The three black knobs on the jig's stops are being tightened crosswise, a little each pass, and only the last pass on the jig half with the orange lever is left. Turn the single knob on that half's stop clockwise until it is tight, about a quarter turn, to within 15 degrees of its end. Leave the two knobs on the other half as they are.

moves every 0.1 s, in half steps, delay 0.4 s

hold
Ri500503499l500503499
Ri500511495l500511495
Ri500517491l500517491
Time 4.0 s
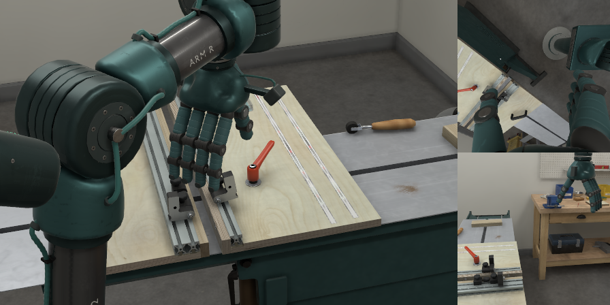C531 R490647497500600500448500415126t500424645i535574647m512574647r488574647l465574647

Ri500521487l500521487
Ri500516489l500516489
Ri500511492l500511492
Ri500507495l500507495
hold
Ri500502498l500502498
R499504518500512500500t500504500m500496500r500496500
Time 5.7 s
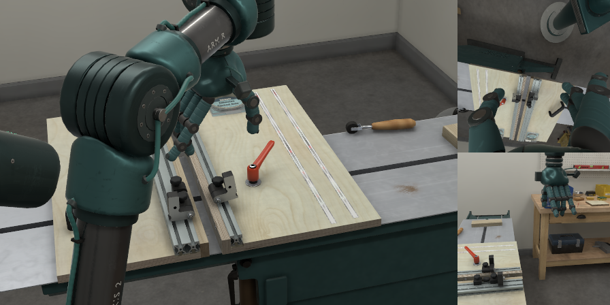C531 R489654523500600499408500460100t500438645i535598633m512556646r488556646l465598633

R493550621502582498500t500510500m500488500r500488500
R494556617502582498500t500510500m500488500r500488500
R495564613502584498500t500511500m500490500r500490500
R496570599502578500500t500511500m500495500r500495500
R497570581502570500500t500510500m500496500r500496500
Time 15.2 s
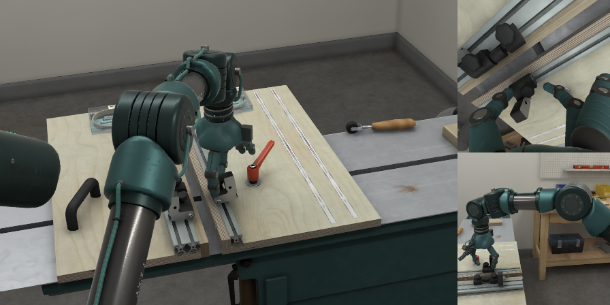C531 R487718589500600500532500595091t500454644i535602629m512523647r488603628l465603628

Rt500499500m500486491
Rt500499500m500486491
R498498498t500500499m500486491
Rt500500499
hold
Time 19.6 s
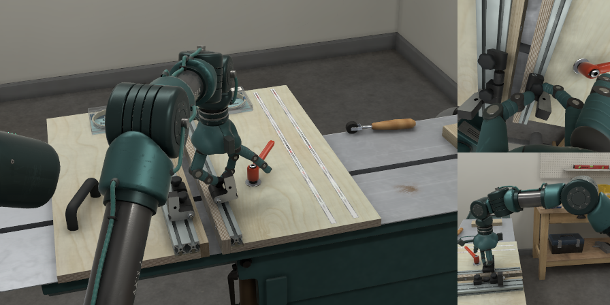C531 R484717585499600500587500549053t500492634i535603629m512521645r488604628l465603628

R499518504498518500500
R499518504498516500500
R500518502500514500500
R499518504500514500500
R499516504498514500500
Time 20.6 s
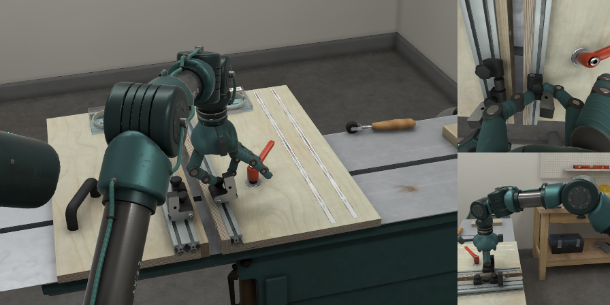C531 R484717585500600500595500531053t500492634i535603629m512523646r488604628l465603628

R499516506500516500500
hold
hold
hold
Rt500478510m500505500
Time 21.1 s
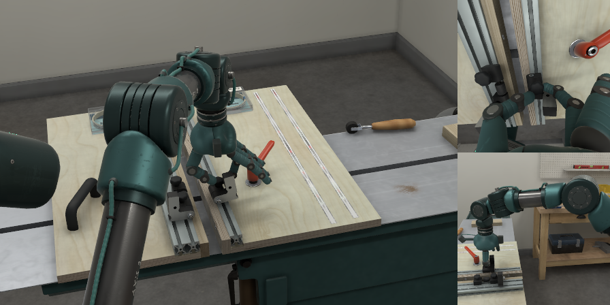C531 R483717584500600500599500515052t500492633i535603629m512522646r488604628l465603628

Rt500473509m500508500
Rt500471509m500511500
Rt500471505
Rt500474501m500500501
Rt500482500m500496501
Rt500493500m500495500
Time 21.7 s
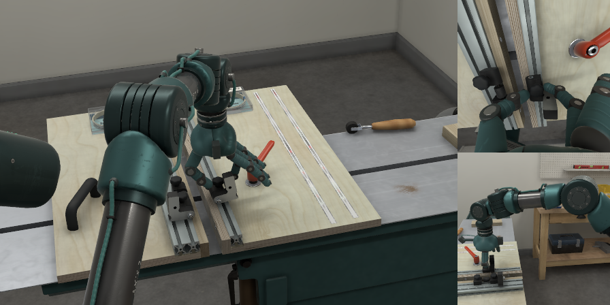C531 R483719585500600500599500513068t500479640i535603628m512526646r488604628l465603628

Rt500499501m500496500
Rt500502501m500498500
Rt500503501
Rt500504501
hold
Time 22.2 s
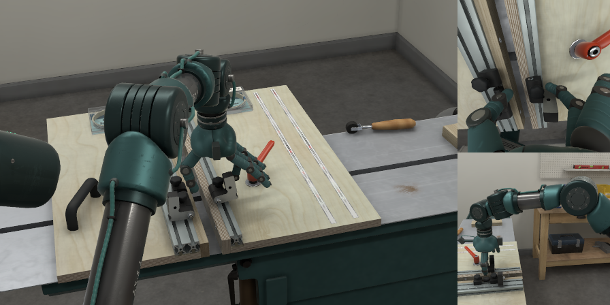C531 R483719585500600500599500513094t500454643i535603628m512527646r488604628l465603628

Ri500501499
R504498501500488500500
R509498504500466500500
R513496505500448500500
R513496507498442500500
R513496508500442500500
R512496512500442500500
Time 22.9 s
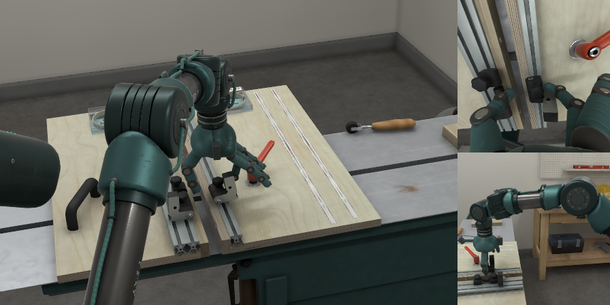C531 R483719585500600500599500515089t500458644i535603629m512526647r488604628l465603628

R508496510500454500500
R503498507500476500500
hold
hold
hold
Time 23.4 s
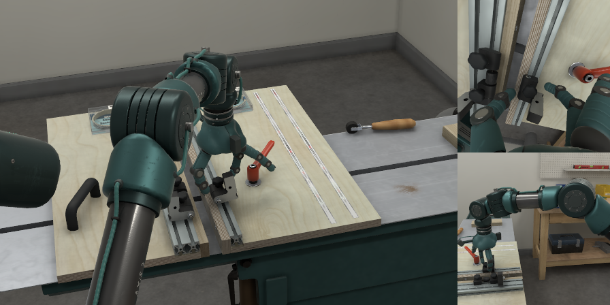C531 R487718587500600500581500559089t500458644i535603629m512526647r488604628l465603628

Rm500493502
Rm500484495
Rm500483495
Rm500484494
Rm500485493
Rt500500499m500485492
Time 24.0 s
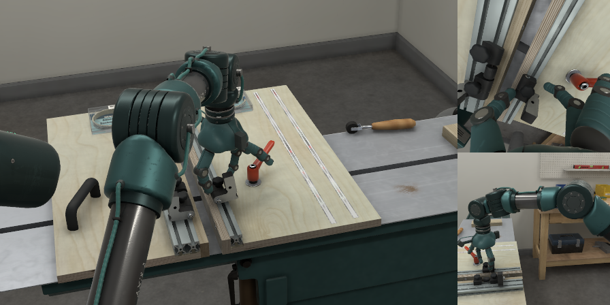C531 R487718588500600500574500567088t500458644i535603629m512523648r488604628l465603628

Rt500499500m500486491
Rm500486491
Rm500486491
Rm500486491
hold
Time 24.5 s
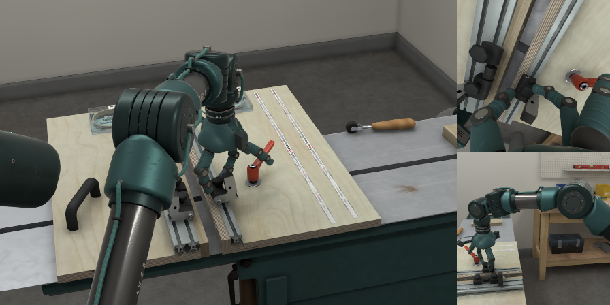C531 R487718588500600500574500567078t500457644i535603629m512504640r488604628l465603628

hold
R483498484
R472498474
R474498475
hold
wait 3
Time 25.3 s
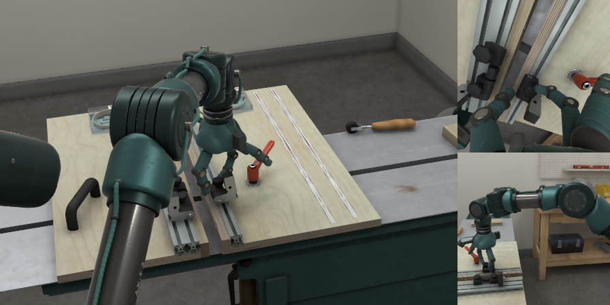C531 R486717587500600501575499567083t500456645i535603629m512512642r488604628l465603628

Rt500513500
Rt500517502
Rt500528495
Rt500531488
Rt500530486
Rt500528483
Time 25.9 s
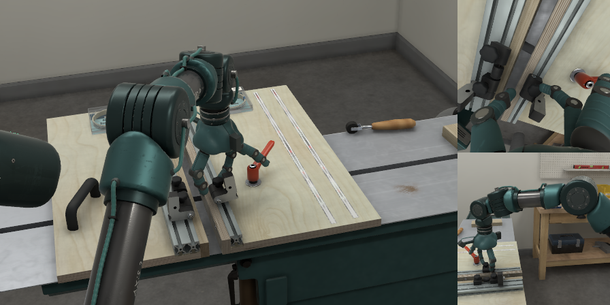C531 R485717586500600501575499567081t500461645i535603629m512516643r488604628l465603628

R491504492t500526481
hold
Rm500469486
Rt500520484
Rt500515489m500466484
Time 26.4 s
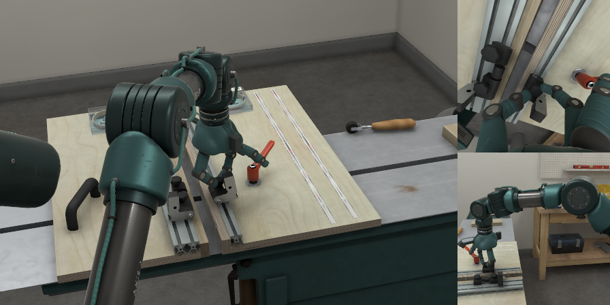C531 R484717585500600501574499567056t500487638i535603629m512519644r488604628l465603628

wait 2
R498510500498514500500
R500514500498530500500
R500516502498540502500
R500518502498542502500
R500518502500540500500
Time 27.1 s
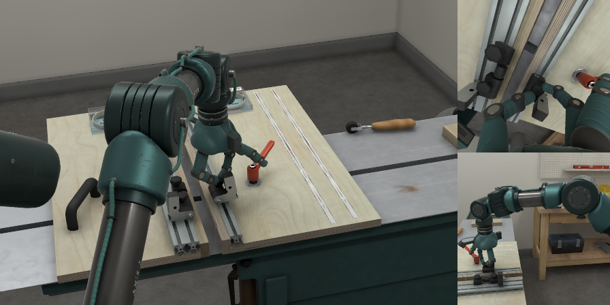C531 R484717585500600501574499567052t500493634i535603629m512522645r488604628l465603628

R499518504500538500500
R499518504498536500500
R499518504498534500500
R499518504498526500500
R499516504500518500500
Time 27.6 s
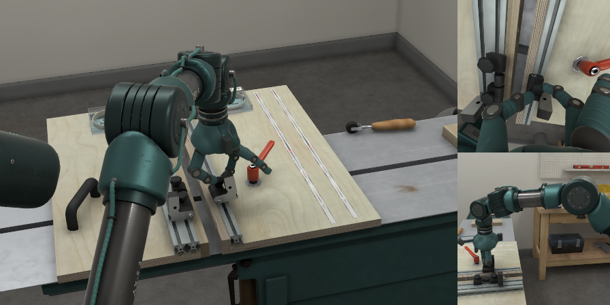C531 R484717585500600501590500543053t500491634i535603629m512521645r488604628l465603628

R499516504500514500500
R499516504500514500500
R499516504498514500500
R499516504498512500500
R501516504498512500500
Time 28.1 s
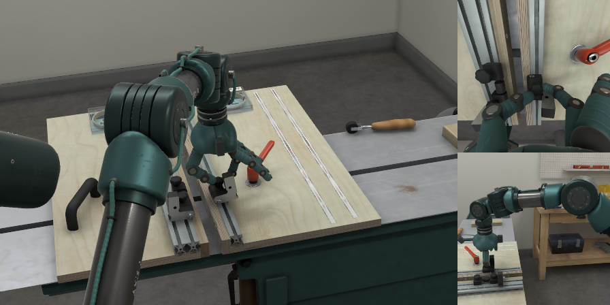C531 R483717585500600500597500523054t500491634i535603629m512521645r488604628l465603628

R502516502500512500500
R502516502500512500500
R502516502498512500500
R499516504498512500500
hold
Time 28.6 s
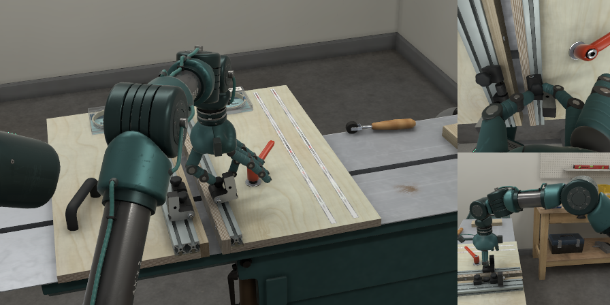C531 R483717585500600500599500517054t500491634i535603629m512521645r488604628l465603628

R501518504500508500500
hold
R501516504
hold
hold
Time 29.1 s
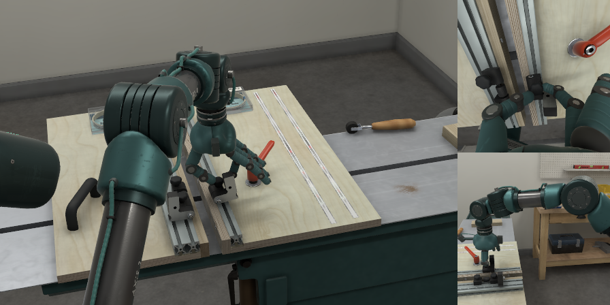C531 R483717585500600500599500511054t500491634i535603629m512522645r488604628l465603628

Rt500478509m500508500
Rt500473508m500510500
Rt500471508
Rt500470504m500507500
R500500500t500473501m500499501
Rt500484501m500496501
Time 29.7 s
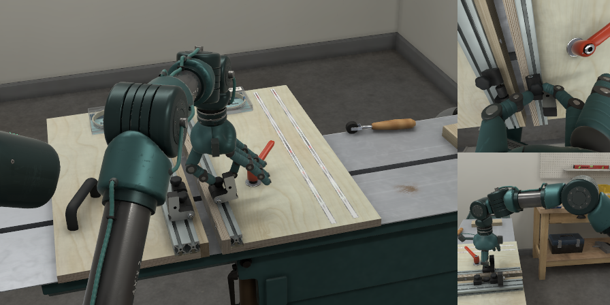C531 R483718585500600501600500510059t500486636i535603629m512523645r488604628l465603628

Rt500495501m500495501
Rt500502501
Rt500504501
Rt500504500
Rt500504500
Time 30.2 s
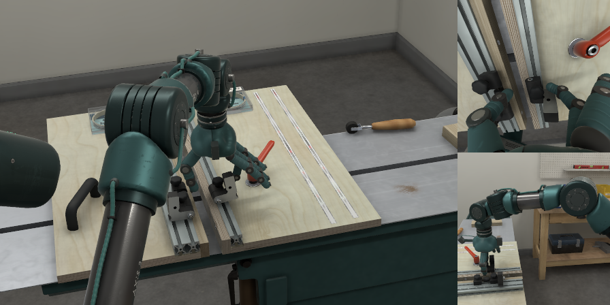C531 R483719586500600500600500509095t500453643i535603629m512529646r488604628l465603628

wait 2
R500486500
R500470500
R500448500
R500432500
R500414500
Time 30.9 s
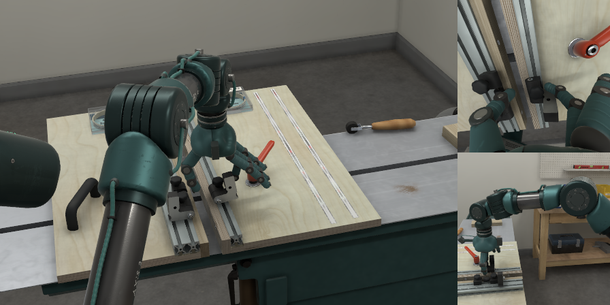C531 R483719585500600500600500509089t500457644i535603629m512526646r488604628l465603628

R500408500
R500418500
R500434500
R500462500
R500486500
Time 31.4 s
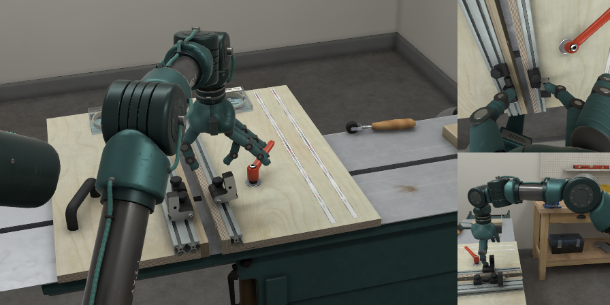C531 R483703586500600500600500509089t500458644i535603629m512526646r488604628l465603628

hold
hold
hold
hold
hold
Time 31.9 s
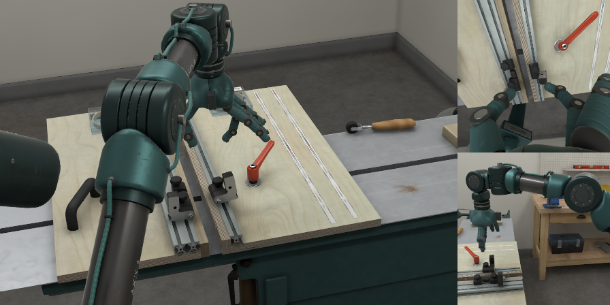C531 R483692585500600500600500509089t500458644i535603629m512526646r488604628l465603628

hold
hold
hold
hold
hold
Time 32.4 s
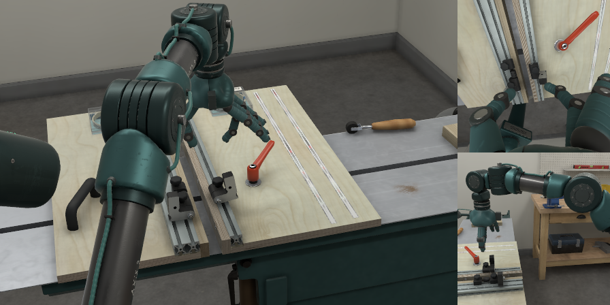C531 R483692585500600500600500509089t500458644i535603629m512526646r488604628l465603628

hold
hold
hold
hold
hold
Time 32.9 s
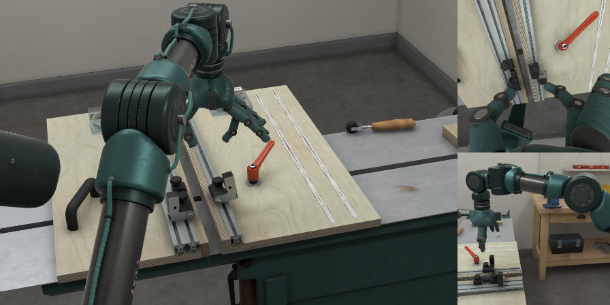C531 R483692585500600500600500509089t500458644i535603629m512526646r488604628l465603628

done
